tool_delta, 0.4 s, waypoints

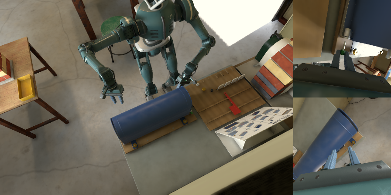R -255 956 503, 12 96 -26, -98 16 14, 36. L 136 1227 724, -42 80 -42, -74 -57 -34, 14. Base. Camera 2023, -8 87 48, 100 9 0

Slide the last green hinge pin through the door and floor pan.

L502502501500500500494 B500500500
